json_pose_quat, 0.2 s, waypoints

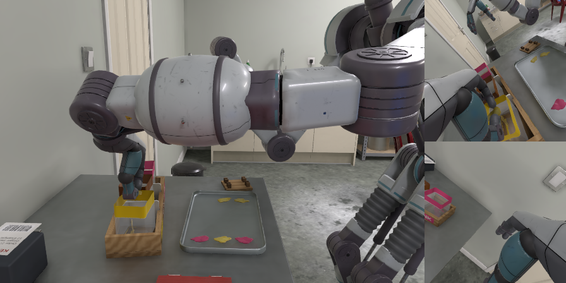R 667 -189 209, 0 0 -100, 100 0 0, 119, tips 21 -14 152, 30 130 154, 6 130 155. L 814 302 116, -1 -2 -100, 5 100 -2, 7, tips 24 -38 133, 27 -74 135, 9 -55 81. Base. Camera 713 1006 418, -10 -96 -26, -99 10 0
{"right": {"position": [0.667, -0.189, 0.209], "rotation": [0.000, -0.707, -0.707, 0.000], "gripper": 0.119, "thumb": [0.021, -0.014, 0.152], "index": [0.030, 0.130, 0.154], "middle": [0.006, 0.130, 0.155]}, "left": {"position": [0.814, 0.302, 0.116], "rotation": [0.004, -0.025, -1.000, 0.009], "gripper": 0.007, "thumb": [0.024, -0.038, 0.133], "index": [0.027, -0.074, 0.135], "middle": [0.009, -0.055, 0.081]}, "base": [0.000, 0.000, 0.000]}

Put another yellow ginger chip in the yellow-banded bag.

{"left": {"gripper": 0.003, "thumb": [0.024, -0.040, 0.133], "index": [0.027, -0.072, 0.135], "middle": [0.009, -0.054, 0.081]}}
